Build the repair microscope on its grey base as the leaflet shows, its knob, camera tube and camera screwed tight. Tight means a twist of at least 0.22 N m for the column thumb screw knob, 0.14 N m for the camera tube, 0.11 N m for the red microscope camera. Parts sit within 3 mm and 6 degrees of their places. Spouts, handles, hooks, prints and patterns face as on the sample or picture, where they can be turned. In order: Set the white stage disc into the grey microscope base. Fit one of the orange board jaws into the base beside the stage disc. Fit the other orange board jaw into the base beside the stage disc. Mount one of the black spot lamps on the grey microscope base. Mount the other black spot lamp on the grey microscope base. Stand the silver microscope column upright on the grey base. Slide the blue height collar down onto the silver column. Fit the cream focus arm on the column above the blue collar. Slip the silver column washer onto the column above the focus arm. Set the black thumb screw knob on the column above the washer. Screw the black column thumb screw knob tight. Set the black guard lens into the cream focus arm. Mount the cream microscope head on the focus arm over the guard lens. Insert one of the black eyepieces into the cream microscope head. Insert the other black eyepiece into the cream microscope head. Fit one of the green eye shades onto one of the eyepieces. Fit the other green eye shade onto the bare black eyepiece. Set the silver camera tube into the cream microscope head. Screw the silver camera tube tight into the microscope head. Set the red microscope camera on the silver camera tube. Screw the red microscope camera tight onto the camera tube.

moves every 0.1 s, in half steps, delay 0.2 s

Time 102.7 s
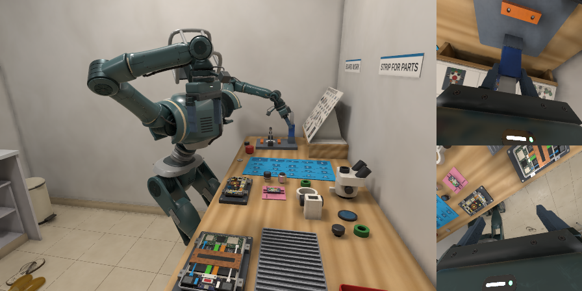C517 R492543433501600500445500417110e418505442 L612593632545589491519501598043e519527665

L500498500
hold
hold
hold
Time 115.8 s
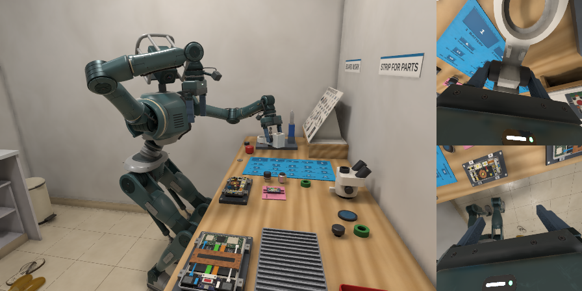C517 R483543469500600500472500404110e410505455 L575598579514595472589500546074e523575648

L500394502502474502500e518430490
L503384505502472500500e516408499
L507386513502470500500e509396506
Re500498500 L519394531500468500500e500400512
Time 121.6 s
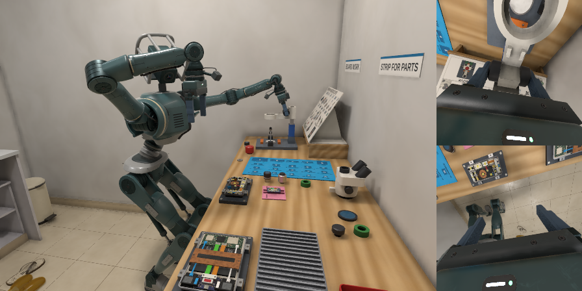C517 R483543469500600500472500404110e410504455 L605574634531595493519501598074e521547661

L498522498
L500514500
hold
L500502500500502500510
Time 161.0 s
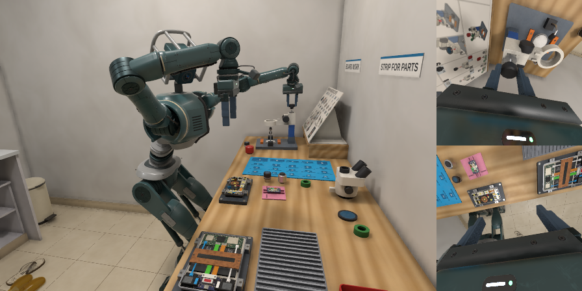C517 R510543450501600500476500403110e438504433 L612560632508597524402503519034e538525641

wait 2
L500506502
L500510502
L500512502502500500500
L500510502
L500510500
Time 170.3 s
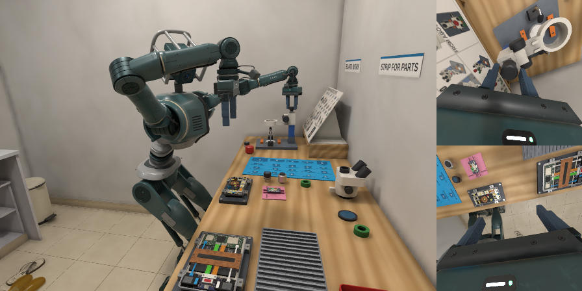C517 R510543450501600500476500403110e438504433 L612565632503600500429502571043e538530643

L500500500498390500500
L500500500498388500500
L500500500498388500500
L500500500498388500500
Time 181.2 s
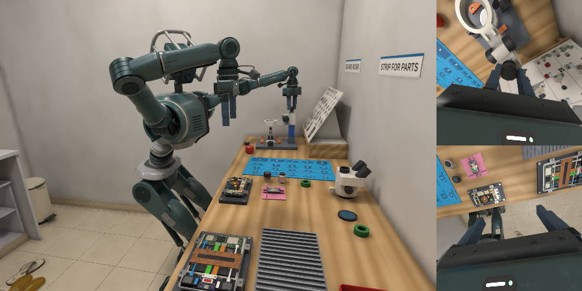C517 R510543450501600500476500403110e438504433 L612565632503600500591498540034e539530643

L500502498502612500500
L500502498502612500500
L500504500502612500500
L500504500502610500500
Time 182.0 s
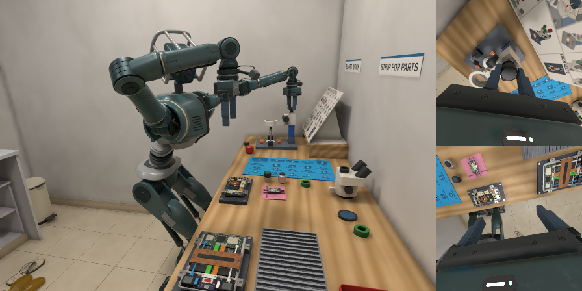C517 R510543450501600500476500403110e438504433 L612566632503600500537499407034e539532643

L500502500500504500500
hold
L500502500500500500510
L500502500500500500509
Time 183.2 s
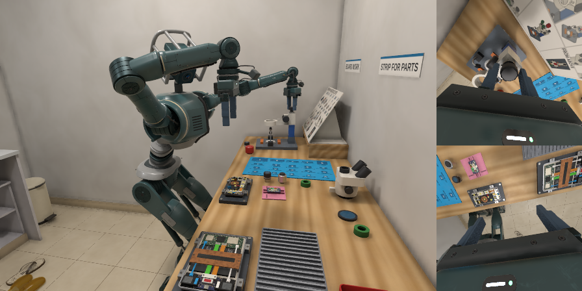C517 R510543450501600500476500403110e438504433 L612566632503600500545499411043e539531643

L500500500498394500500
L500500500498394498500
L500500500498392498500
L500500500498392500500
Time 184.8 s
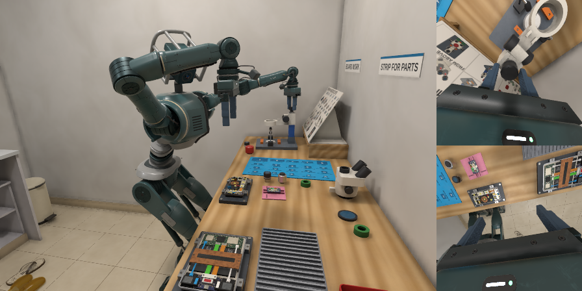C517 R510543450501600500476500403110e438504433 L612566632502600499460502591043e539530643

L500500500498392500500
L500500500498392500500
L500500500498394500500
L500500500498394500500
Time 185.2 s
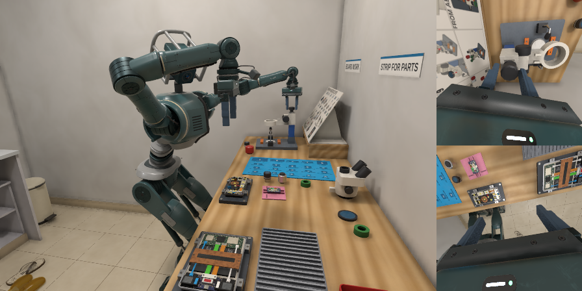C517 R510543450501600500476500403110e438504433 L612566632503600499407503537043e538530643

L500500500498400500500
L500500500500436500500
L500500500500476500500
hold
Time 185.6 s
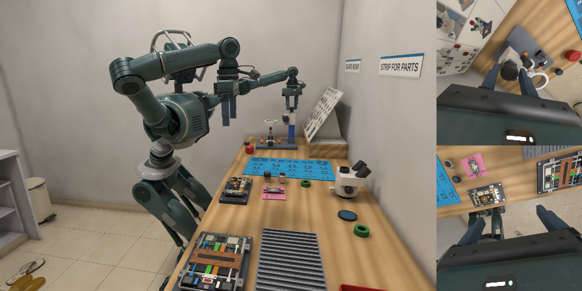C517 R510543450501600500476500403110e438504433 L612566632503600499406502466043e538530643

L500500500500500500460
L498500500500500500460
L498500500500500500460
hold
hold
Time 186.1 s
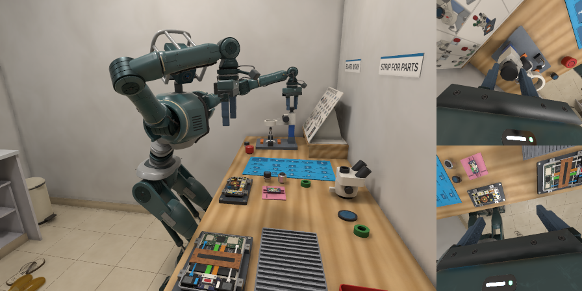C517 R510543450501600500476500403110e438504433 L612566632503600499408503462043e538530643

hold
L500500500500500500464
L500500500
L500500500500508500500
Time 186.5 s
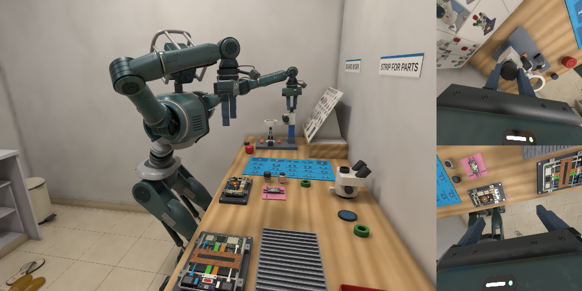C517 R510543450501600500476500403110e438504433 L612566632503600499408503462034e538530643

L500502500500544500500e500492498
L500502500502582500500
L500502500502602500500
L500502500502606500500
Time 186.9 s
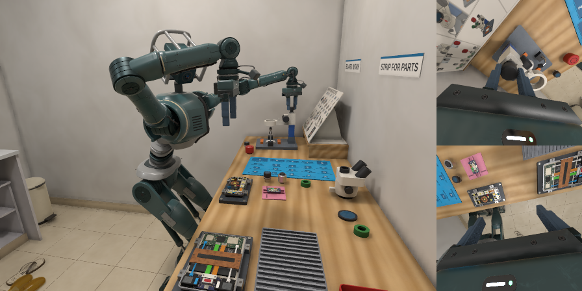C517 R510543450501600500476500403110e438504433 L612566632503600499404503474033e538529643

L500502500502606500500
L500502500502606500500
L500502500502608500500
L500504500502608500500
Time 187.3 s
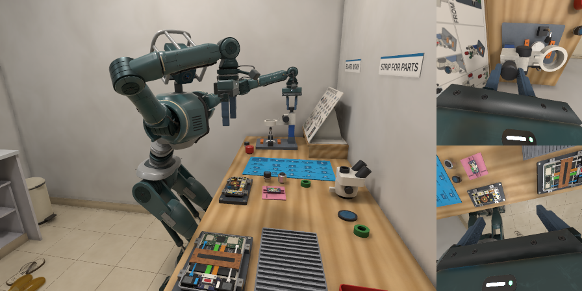C517 R510543450501600500476500403110e438505433 L612566632503600499412503547033e538530643

L500504500502608500500
L500504500502606500500
L500504500502606498500
L500504500502608498500
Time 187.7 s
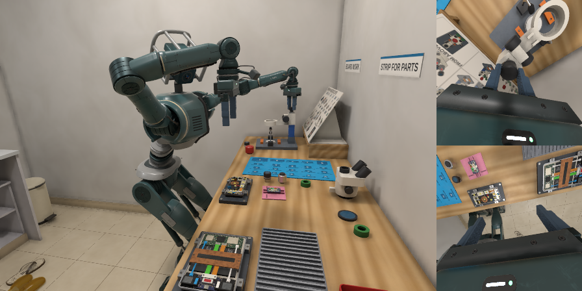C517 R510543450501600500476500403110e438504433 L612566632502600499470501595033e539530643

L500504500502608500500
L500504500502606500500
L500504500502606500500
L500504500502608500500
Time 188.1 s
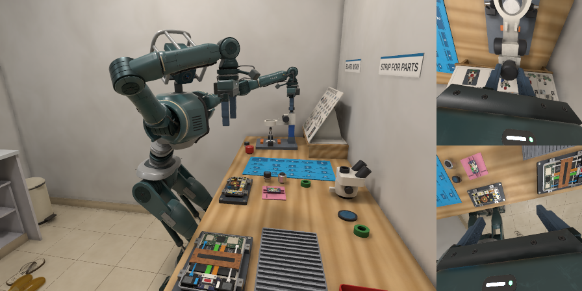C517 R510543450501600500476500403110e438504433 L612566632503600500545499589033e539531643

L500504500502608500500
L500504500502606500500
L500504500502606500500e496496503
L500504500502608500500
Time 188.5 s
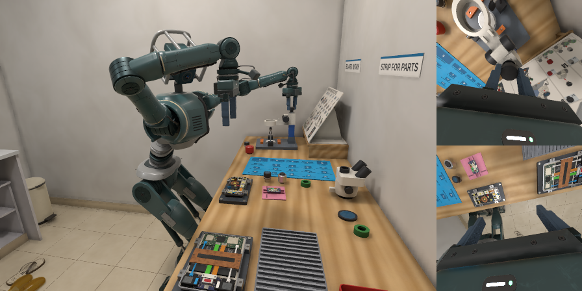C517 R510543450501600500476500403110e438505433 L612566632503600500595498532033e539531643

L500504500502608500500
L500504500502606500500
L500504500500606500500
L500504500500608500500
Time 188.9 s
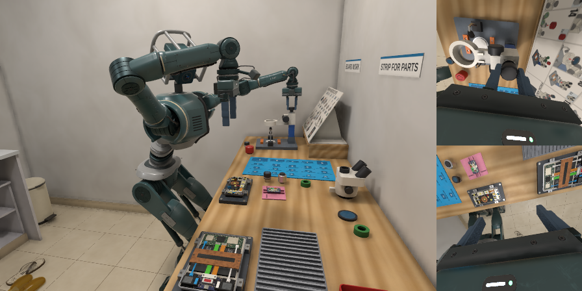C517 R510543450501600500476500403110e438505433 L612566632502600500590498457033e539531643

L500504500500608500500
L500504500500600500500
L500504500500564500500
hold
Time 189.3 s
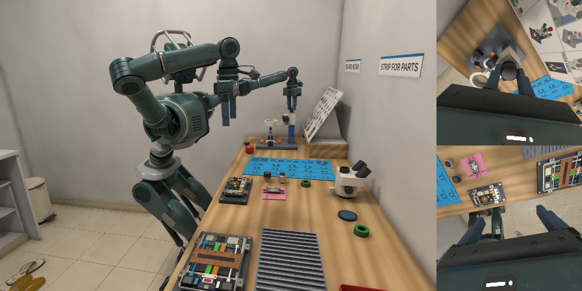C517 R510543450501600500476500403110e438505433 L612566632502600500535499406033e539531643

hold
hold
L500504500498500500510
L500504500498500500509
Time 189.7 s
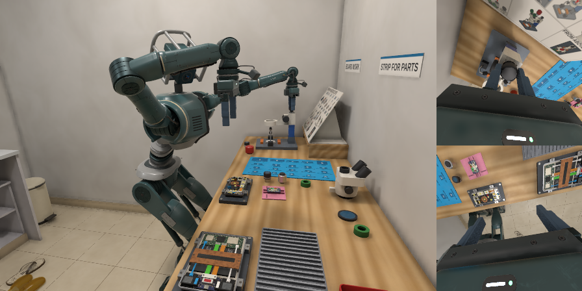C517 R510543450501600500476500403110e438505433 L612566632503600500507500400033e539532643

hold
hold
L500498500500476498500
L500498500500436498500
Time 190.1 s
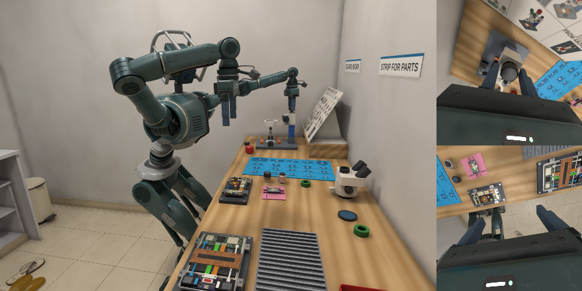C517 R510543450501600500476500403110e438505433 L612566632502600499507499400042e539532643

L500498500498406500500
L500500500498394500500
L500502500498394500500
L500500500498394500500e498494500
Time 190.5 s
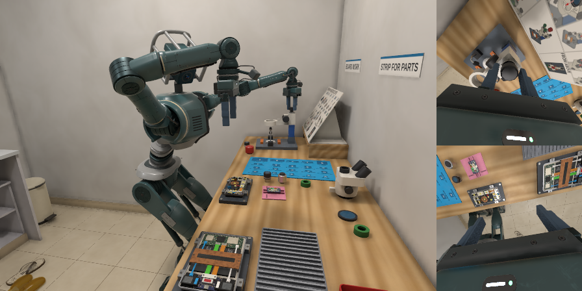C517 R510543450501600500476500403110e438505433 L612566632503600499553498415042e539532644

L500500500498394500500
L500500500498392500500
L500500500498392498500
L500500500498394498500
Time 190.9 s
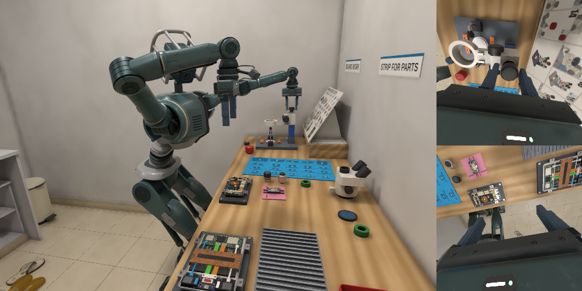C517 R510543450501600500476500403110e438504433 L612566632503600500597497476042e539531643

L500500500498394500500
L500500500496394501500
L502500500498394500500
L500500500498394500500
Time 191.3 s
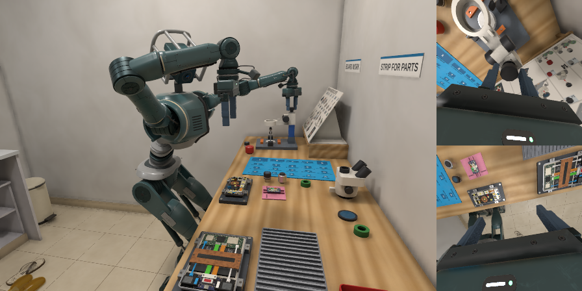C517 R510543450501600500476500403110e438504433 L612566632503600500586498551042e538531644

L500500498498394500500e498492498
L500500500498392500500
L500498500498392500500
L500500500498394500500
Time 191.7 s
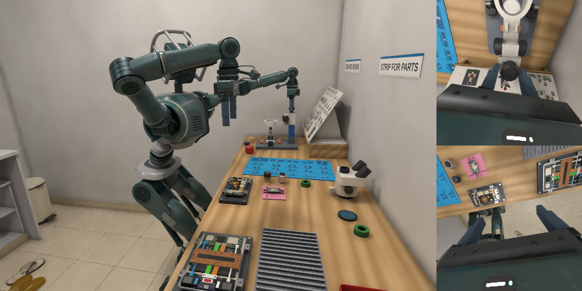C517 R510543450501600500476500403110e438504433 L612566632502600499526500596042e538531643

L500500500498394500500
L500500500498394500500
L500500500498394500500
L500500500498394500500
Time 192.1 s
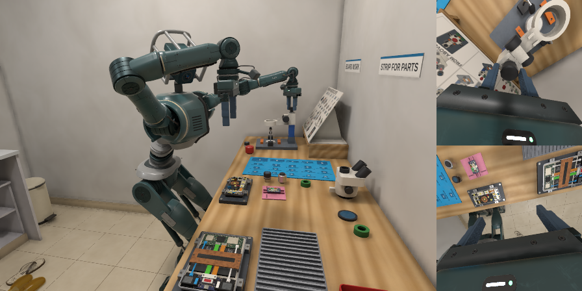C517 R510543450501600500476500403110e438504433 L612566632502600499451502587042e538530643

L500500500498392500500
L500500500498392500500
L500500500498394500500
L500500500498394500500
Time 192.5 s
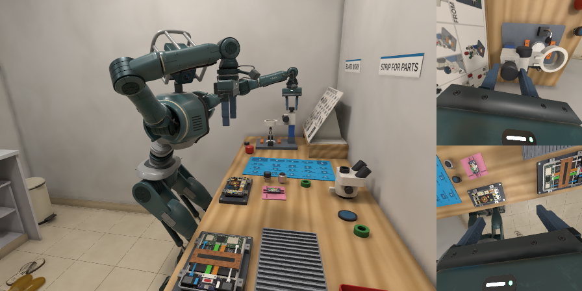C517 R510543450501600500476500403110e438504433 L612566632503600499404503528042e538530643

L500500500498416500500
L500500500500458500500
L500500500500488500500
hold
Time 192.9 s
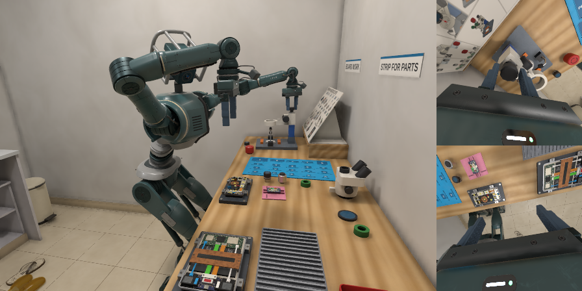C517 R510543450501600500476500403110e438504433 L612566632503600499407502464042e538530643

L500500500500500500460
L500500500500502500460
L500500500500502500460
hold
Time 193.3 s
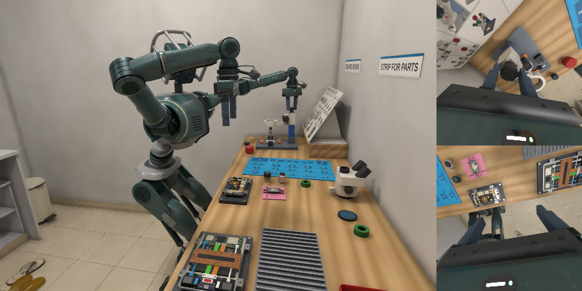C517 R510543450501600500476500403110e438504433 L612566632503600499407503462036e538530643

hold
hold
L500502500500522500500e500496500
L500502500502562500500
L500502500502594500500
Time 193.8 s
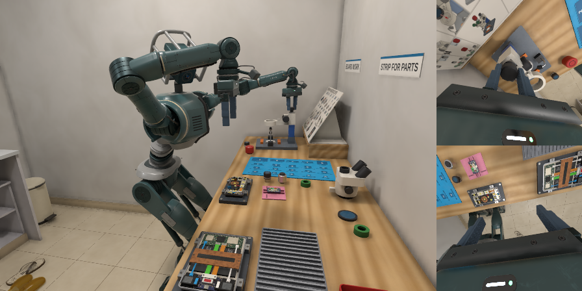C517 R510543450501600500476500403110e438504433 L612566632503600499407503464033e538530643

L500502500502604500500
L500502502502604500500
L500502502502604500500
L500504500504606499500
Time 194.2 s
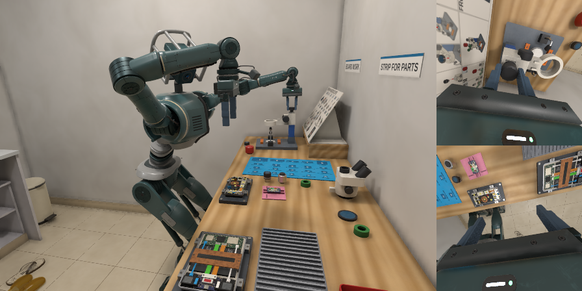C517 R510543450501600500476500403110e438504433 L612566632503600499404503528033e538530643

L500504500504606499500
L500504500502606500500
L500504502502604500500
L502504500502604500500
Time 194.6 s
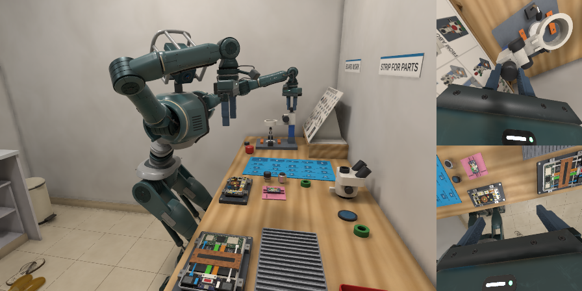C517 R510543450501600500476500403110e438504433 L612566632502600499450502587033e538531643

L502504500502606500500e496496501
L502504500502606500500
L502504500502606498500
L502504500502606498500
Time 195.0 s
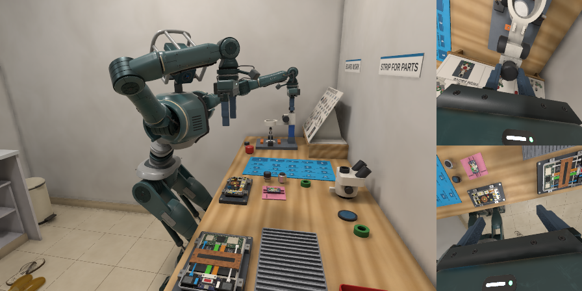C517 R510543450501600500476500403110e438504433 L611566632502600500524500597033e539531643

L502504500502606500500
L502504500502604500500
L500504500502604500500
L500504500502606500500
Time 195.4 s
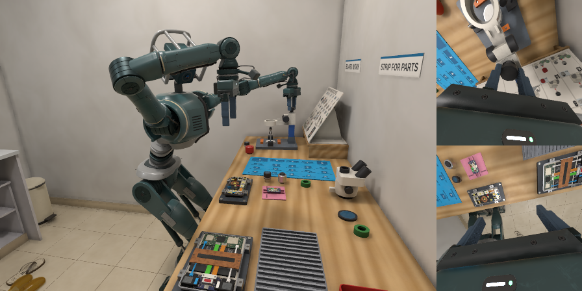C517 R510543450501600500476500403110e438504433 L612566632502600500584498554033e539531643

L500504500502606500500
L500504500502606500500
L500504500502606500500
L500504500502606500500
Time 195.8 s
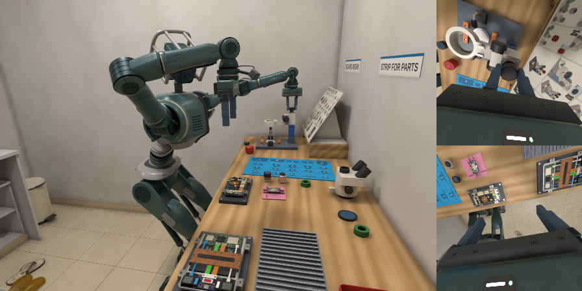C517 R510543450501600500476500403110e438504433 L612566632503600500598497481033e539531643

L500504500502604500500
L500504500500604500500
L500504500500606500500
L500504500500586500500
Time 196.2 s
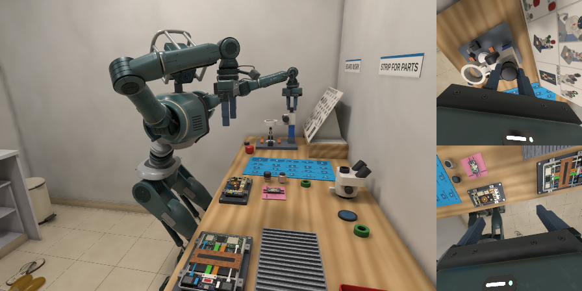C517 R510543450501600500476500403110e438504433 L612566632503600500558498419034e539532643

L500504500502546500500
hold
hold
L498502500500504500509
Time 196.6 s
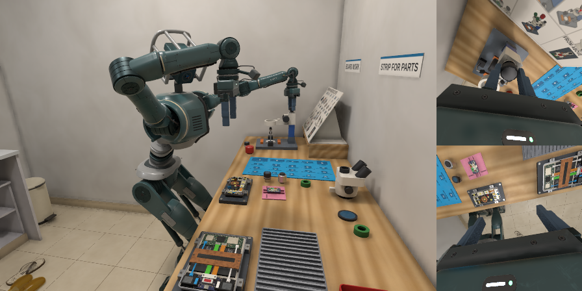C517 R510543450501600500476500403110e438504433 L612567632503600500516499401035e539532643

hold
hold
hold
hold
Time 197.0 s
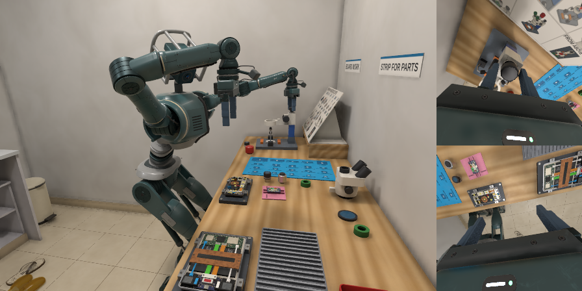C517 R510543450501600500476500403110e438504433 L612567632503600500515499401044e539532644

hold
L500480500
L496460499498498500500
L478446494
L460446492e477474525
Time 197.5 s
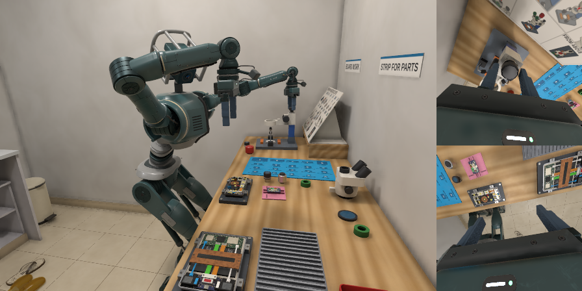C517 R510543450501600500476500403110e438504433 L612564632503600499514499401044e539532643

L452460494
L458476494
L476492495
L491498498
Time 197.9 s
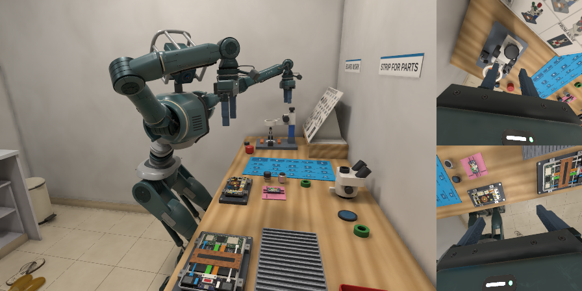C517 R510543450501600500476500403110e438504433 L603555631503600499515499401044e535527647

hold
hold
B501499497
B503496489
B506493476
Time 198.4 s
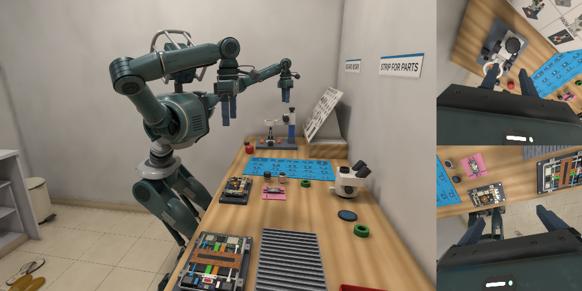C517 R510543450501600500476500403110e438504433 L602554630503600499515498401044e533527650

B508489463
B511485452
B513482442
B515479434
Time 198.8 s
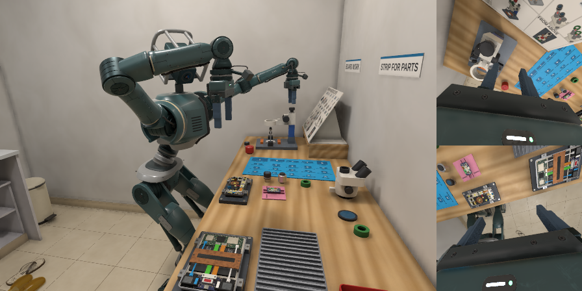C517 R503543441501600500468500405110e432504431 L609554614503600498507498400044e540527641

B516477427
B517475423
B517475421
B517475421
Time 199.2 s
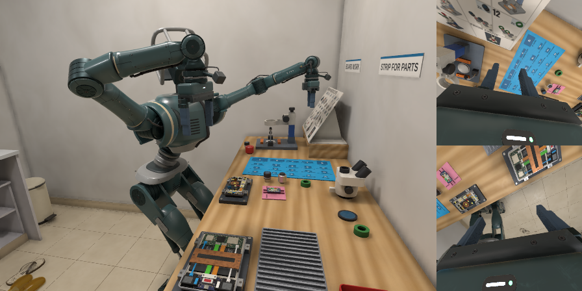C517 R484543422501600500450500413110e413504426 L621554570502600498487498401044e559527613

B517476423
B516477427
B515479433
B513482442
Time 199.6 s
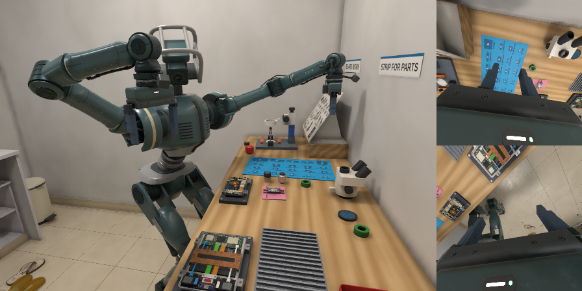C517 R457543405501600500432501427110e388504426 L625554518502600498465499406044e573527573

B511485452
B508488463
B506492474
B503497487
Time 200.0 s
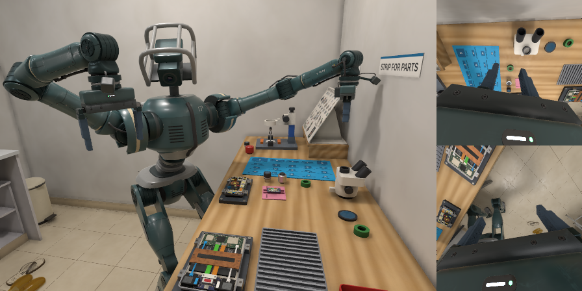C517 R436543397501600500421501439110e370505429 L620554481501600498450499413044e578527542

hold
hold
hold
hold
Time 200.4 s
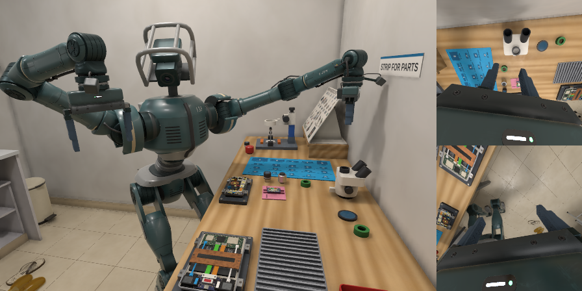C517 R431543396501600500419500442110e365504431 L618554474501600497447499415044e579527533

hold
hold
L494500479500500500540
L485500456
L477500429500502500500
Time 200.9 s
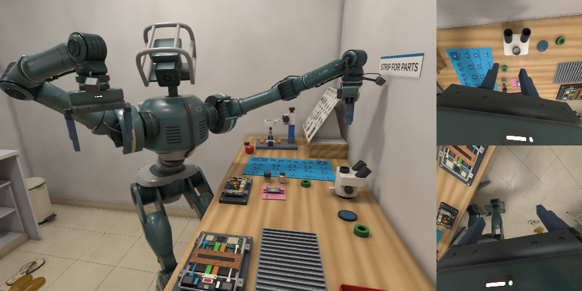C517 R432543396501600500419500442110e366504431 L618554474501600497447498415044e579527533

L471500412500504500500
L469504402
L469510402502502500500
L471530410500502500500
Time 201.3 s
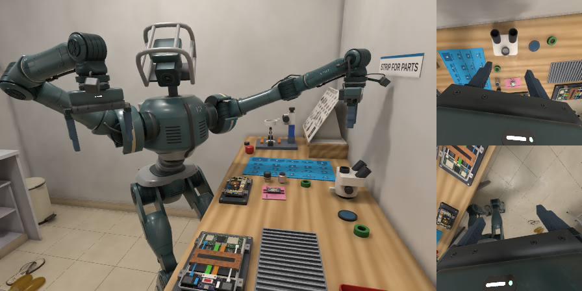C517 R431543396501600500419500442110e366504431 L614554461501600497446498416076e576526522

L473552420500504500500
L482576442
L488590464500502500500
L496600482500504500500
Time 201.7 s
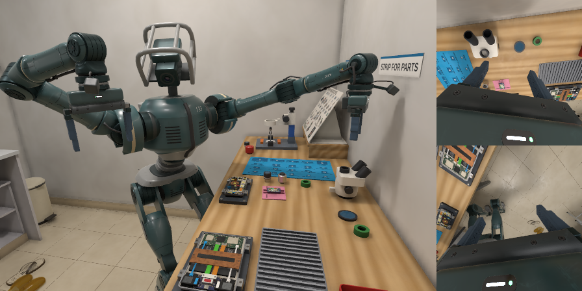C517 R431543396501600500419500442110e366504431 L608560441501600498444499417084e570527504

L498602492
L500604498500502500500
L500604500500502500500
L500602500500504500500
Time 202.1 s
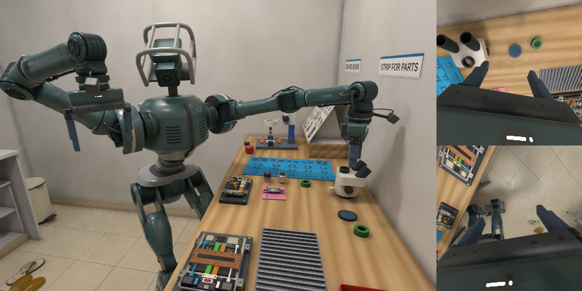C517 R431543396501600500419500442110e366504431 L606580436501600499443499418084e573537503

L500596500
L500574502500502502500
L500548502
L500524498
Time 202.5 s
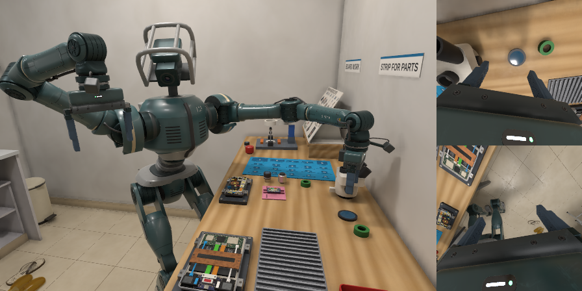C517 R431543396501600500419500442110e366504431 L606602436501600499441499419084e575547505

L500512498
L500504500
L500502502
hold
